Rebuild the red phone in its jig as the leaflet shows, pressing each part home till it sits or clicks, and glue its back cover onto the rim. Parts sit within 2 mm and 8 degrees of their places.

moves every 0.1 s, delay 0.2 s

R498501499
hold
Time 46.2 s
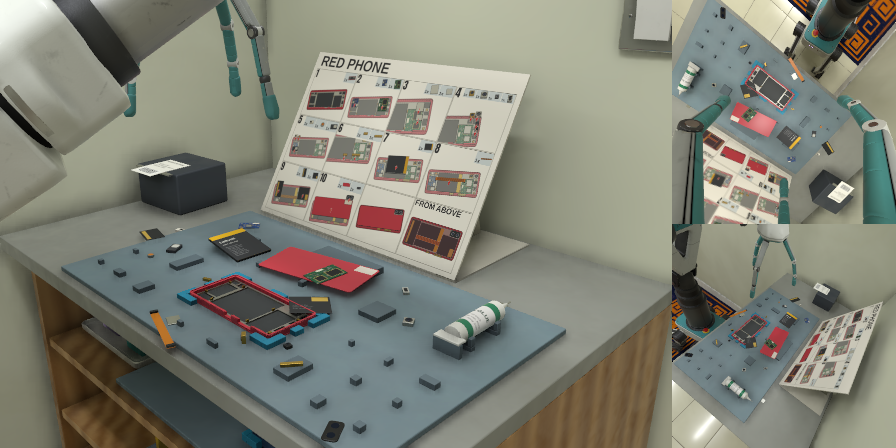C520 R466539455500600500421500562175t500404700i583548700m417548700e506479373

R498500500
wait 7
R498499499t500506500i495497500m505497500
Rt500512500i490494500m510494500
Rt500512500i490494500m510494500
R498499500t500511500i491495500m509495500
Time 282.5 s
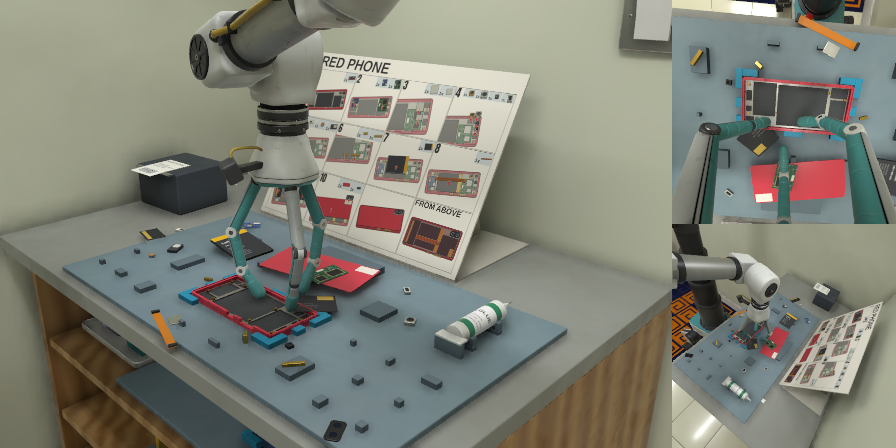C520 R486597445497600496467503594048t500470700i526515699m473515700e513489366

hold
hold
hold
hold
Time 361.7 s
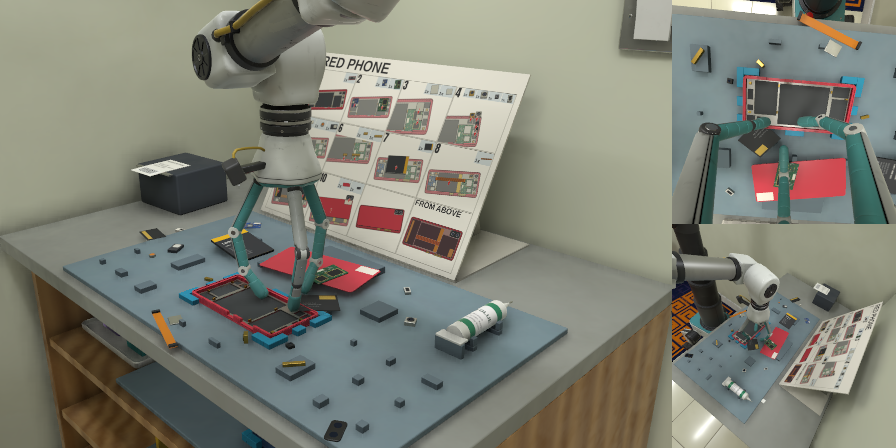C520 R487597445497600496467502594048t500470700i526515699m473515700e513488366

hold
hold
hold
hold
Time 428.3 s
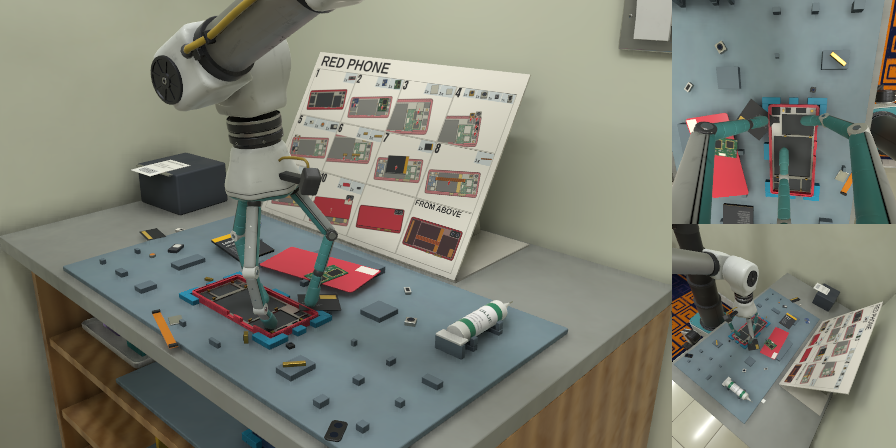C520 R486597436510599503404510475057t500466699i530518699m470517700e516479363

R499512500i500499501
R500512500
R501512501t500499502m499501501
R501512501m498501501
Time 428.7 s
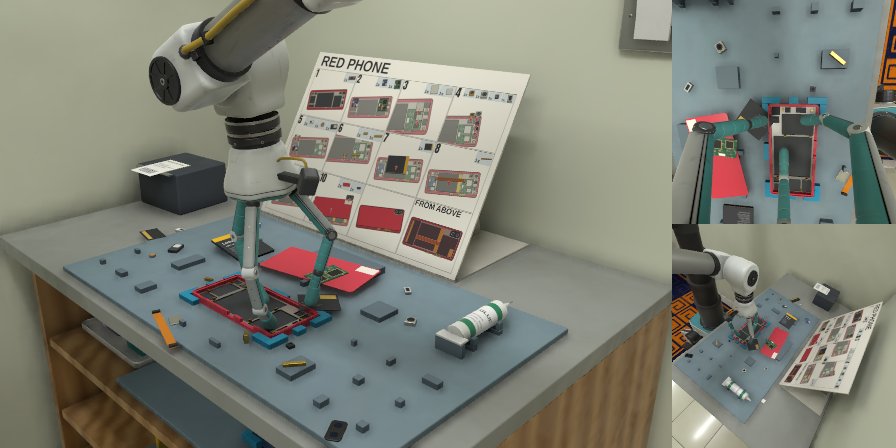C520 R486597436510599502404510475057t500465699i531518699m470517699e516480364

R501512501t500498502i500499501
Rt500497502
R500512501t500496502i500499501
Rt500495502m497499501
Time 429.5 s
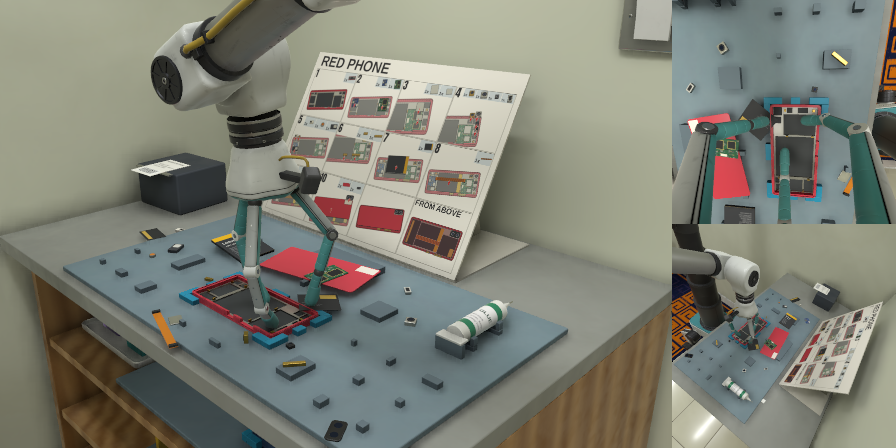C520 R486597437510599502404510475056t500467699i531518699m470518699e516480364

Rt500493502
Rt500492502m497500501
Ri499499501m496500501
hold
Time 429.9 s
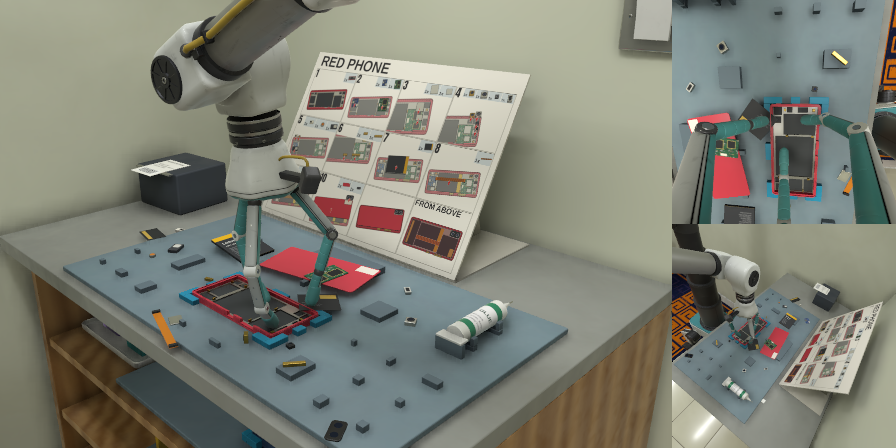C520 R486597437510599502404510475056t500467699i531518699m470517699e516480364

Ri498499501
Rt500492502
Rm497501501
Rm497502501
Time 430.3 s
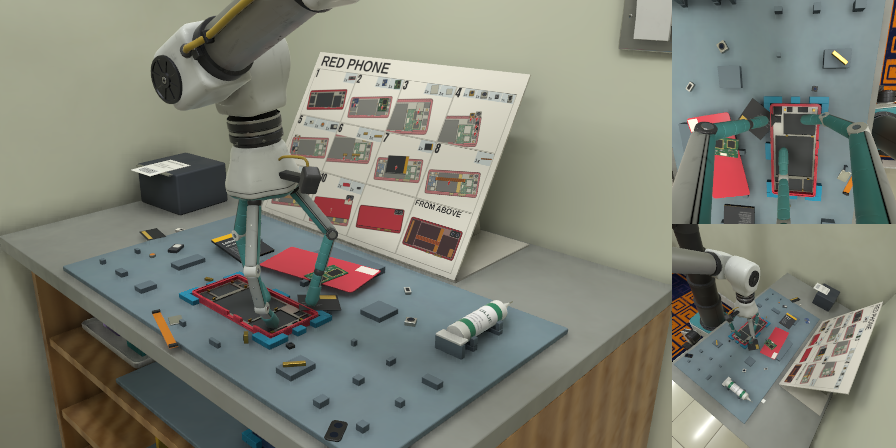C520 R486597437510599502404510475057t500466699i532517699m470516699e516480364

Rt500492502i497499501
hold
Rm497503501
Rt500492502
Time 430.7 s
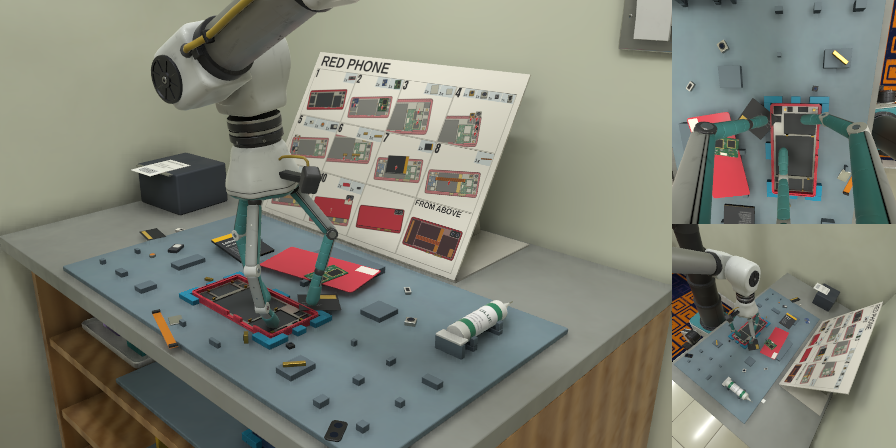C520 R486597437510599502404510475058t500465699i532517699m469516699e516480364

hold
Ri496500501
Rt500493502m497503501
hold
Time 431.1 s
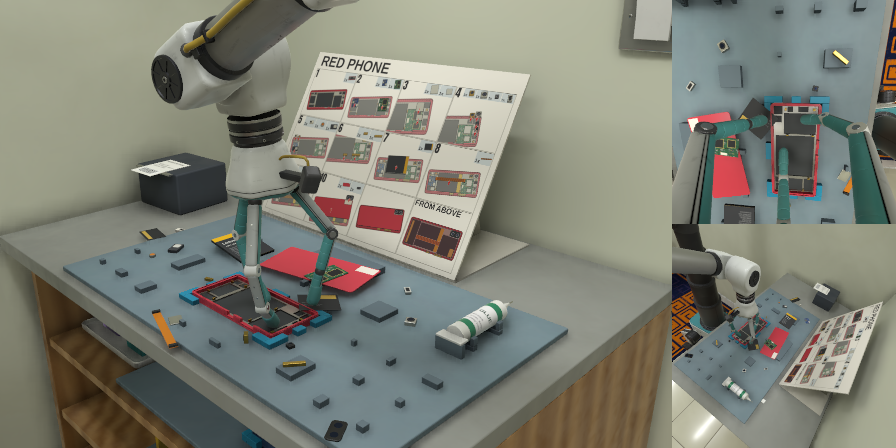C520 R486597437510599502404510475058t500464700i531517700m469517699e516480364

hold
Rt500494502m497503501
hold
hold
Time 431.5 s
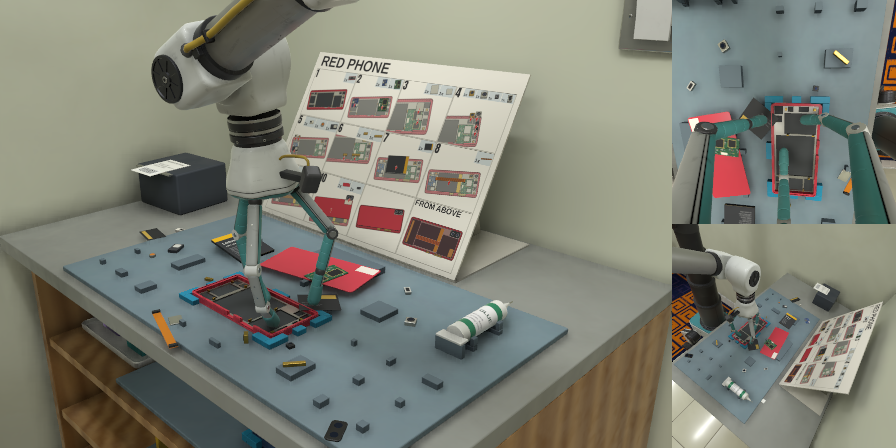C520 R486597437510599502404510475058t500464700i531517700m469517700e516480364

Ri497500500
Rt500495501
hold
Ri498501500
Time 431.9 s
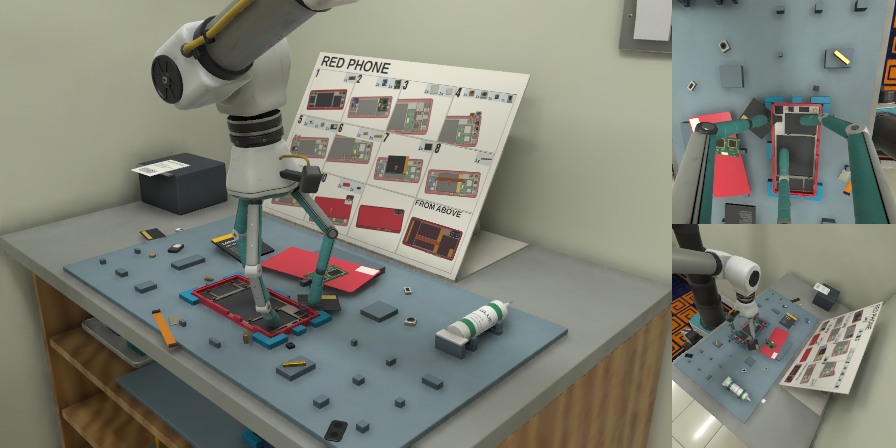C520 R487596437510599502404511475058t500464700i530517700m469518700e516480364

hold
Rt500496500
Rt500497500
Ri499501501
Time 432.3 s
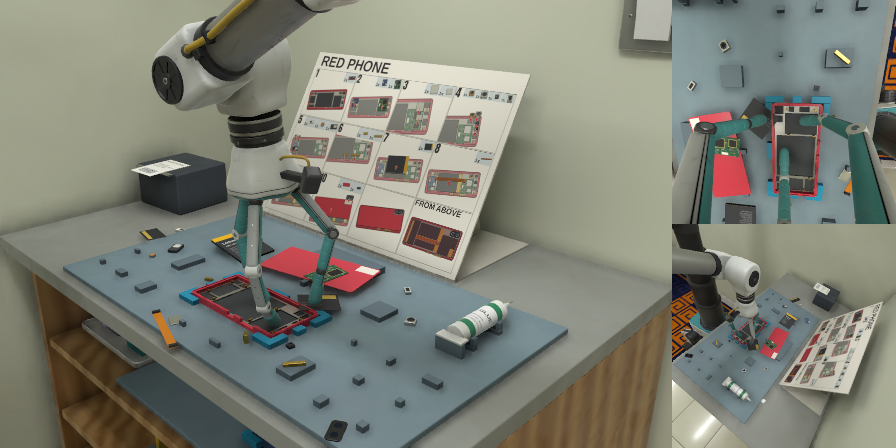C520 R487597437510599503404511475058t500463700i529517699m470518699e516480364

Rt500498501i500502501
Rt500499501
Rm497501501
Rt500499501i501502501m496501501
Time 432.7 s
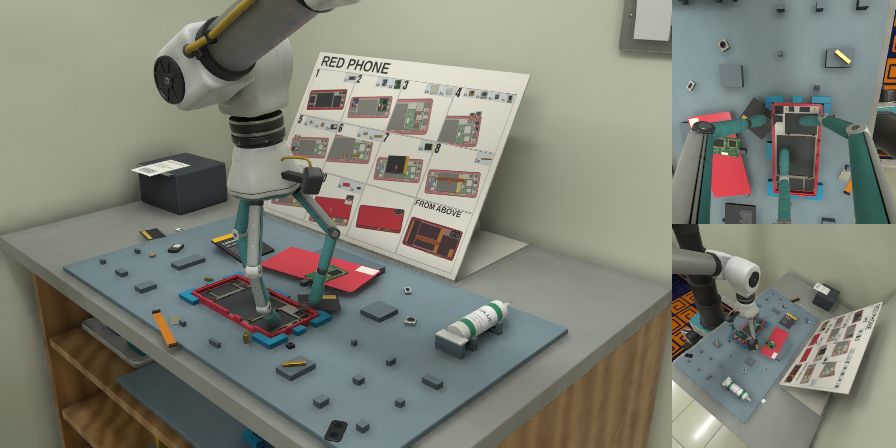C520 R487597437509600503404510475058t500463699i529517699m470518699e516480364

Rt500500501
Rm496500502
hold
Rt500500501i502502502
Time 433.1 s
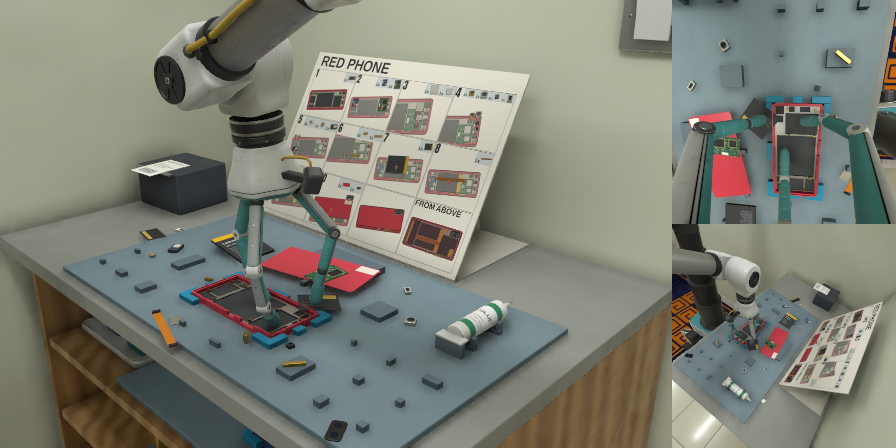C520 R487597437510599503404510475058t500463699i529518699m470519699e516480364

Rt500501501
Rm496500502
Rt500502501
Ri503501501m496499501
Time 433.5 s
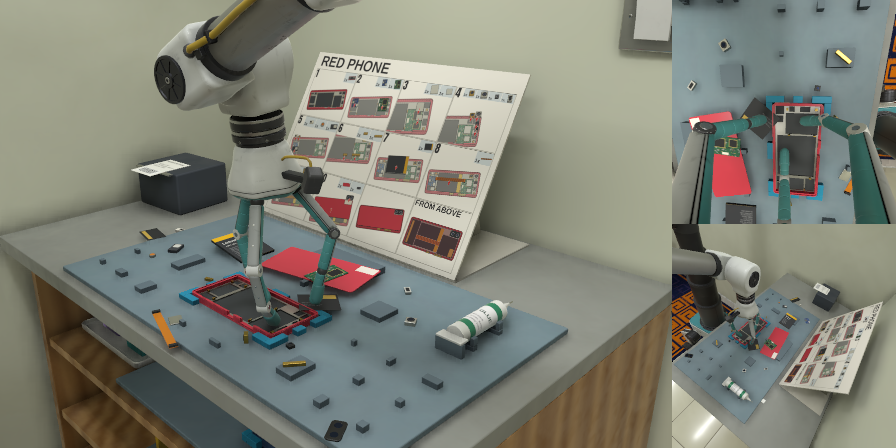C520 R487597437509600503404510475058t500463700i529518699m470518700e516479364

Rt500502500i503501501
hold
Rt500503500
hold
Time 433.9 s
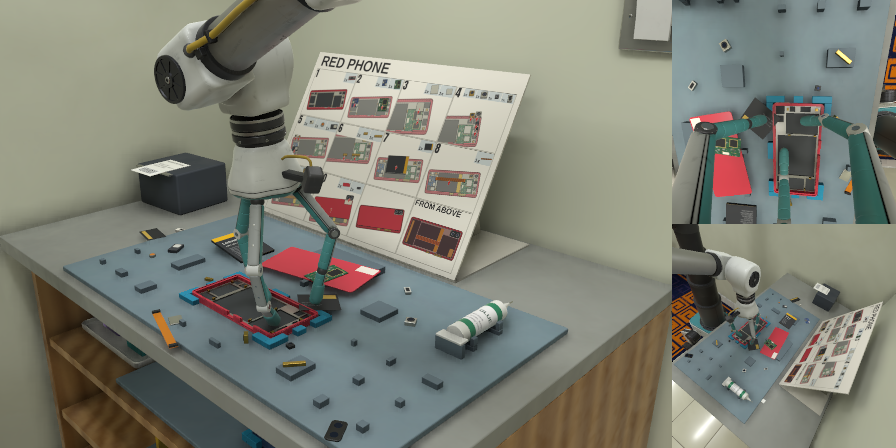C520 R487597438510599503404510475059t500463700i530518699m469518700e516479364

Ri503501502
Rt500504500m497500501
Ri504501502
hold
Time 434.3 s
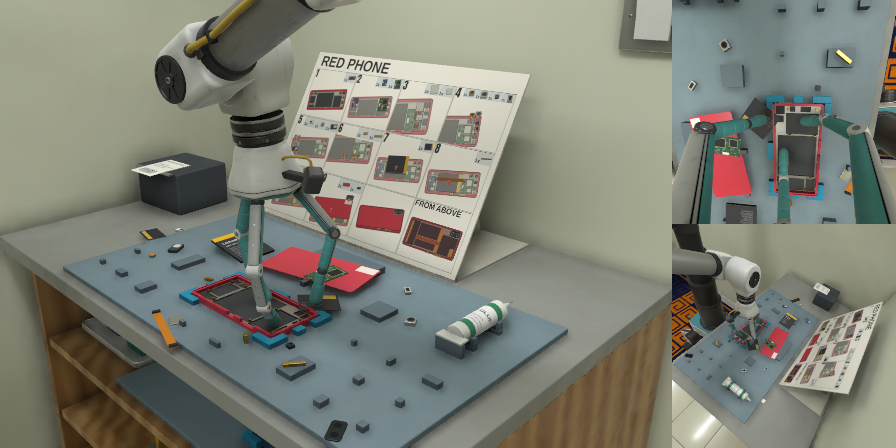C520 R487597438510600503404510475059t500463700i530518699m469517700e516479364

Rt500504500i504500502m498501501
hold
hold
Rt500504500
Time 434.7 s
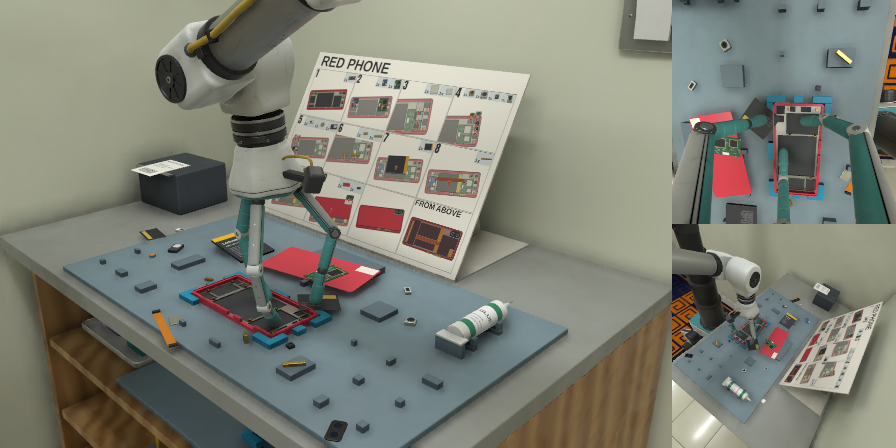C520 R487597438509600503404510475058t500464700i530518699m469517699e516479364

Rt500505500
Ri505500502
Rm499501501
hold
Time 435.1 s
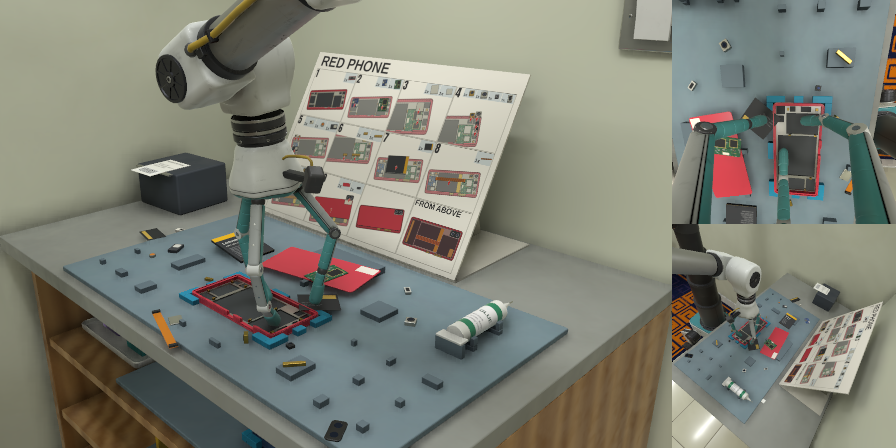C520 R487597438509600503404510475058t500464700i530518699m469517700e516479364

Ri505499502
Rm499501501
hold
Rm499502501
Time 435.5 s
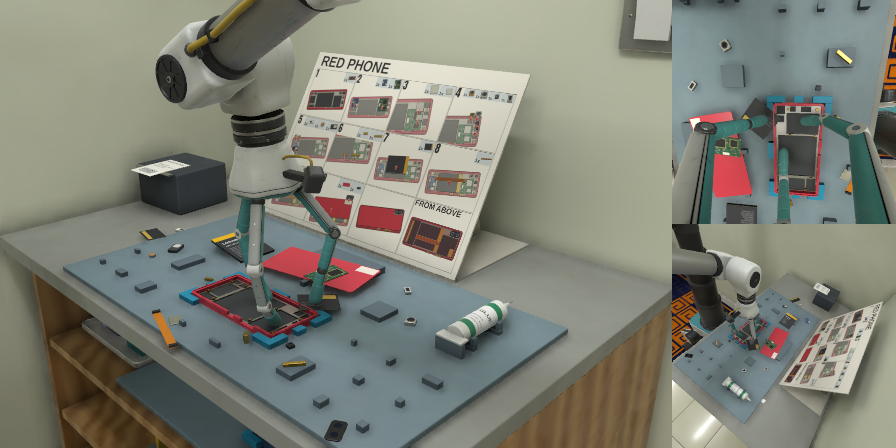C520 R487597438509600503404510475058t500464700i530518699m469517700e516479364

Rt500505500
hold
hold
Ri505499501
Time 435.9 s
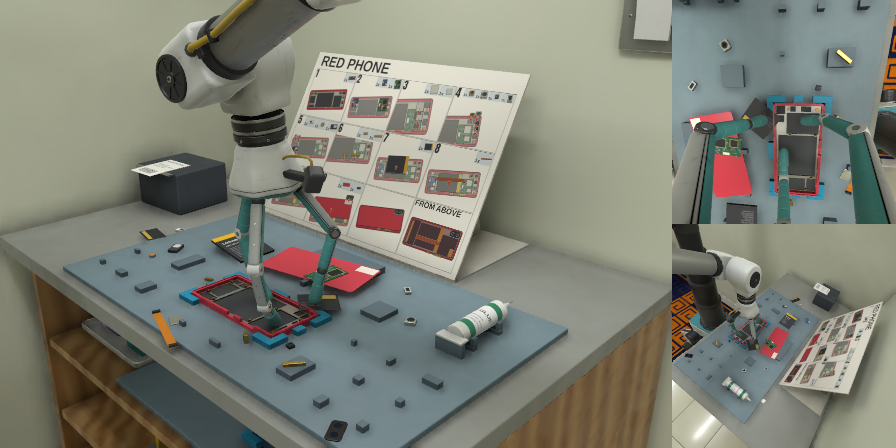C520 R487597438509600503404510475058t500465700i530518699m469517700e516479364

hold
hold
hold
hold
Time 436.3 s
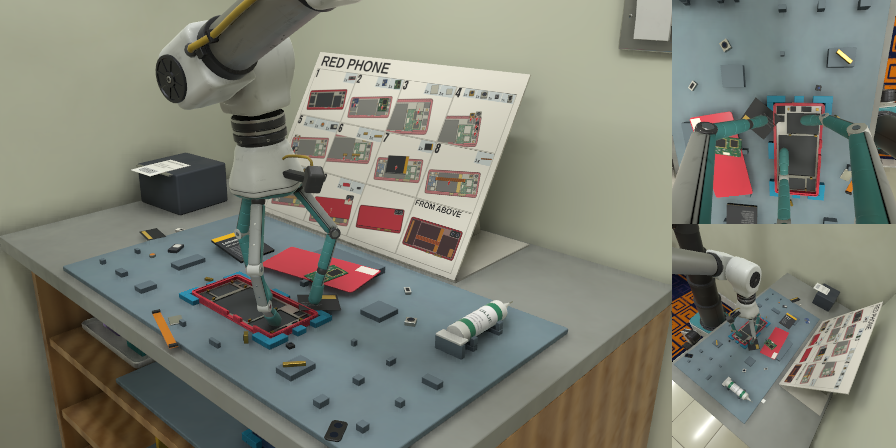C520 R487597438509600503404510475058t500465700i531518699m469518700e516479364

hold
R497509495
R497506495t500503500i504500502
R497502495i503500502
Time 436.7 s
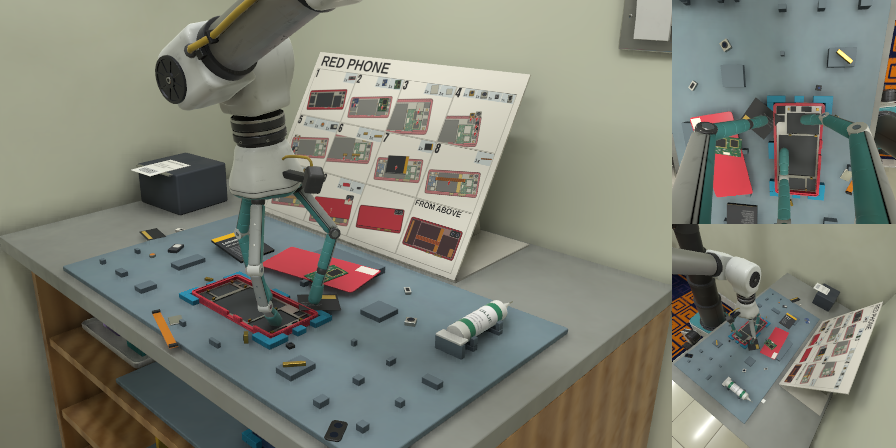C520 R487597438510599503404510475058t500465700i531517699m469518700e516479364

R498498496t500501499i505502501m497503500
R499495498499501501500t500497500i509504501m495505500
R501492502500503501500t500495499i508505500
R503492502500506502500t500495500i504503499m498500499
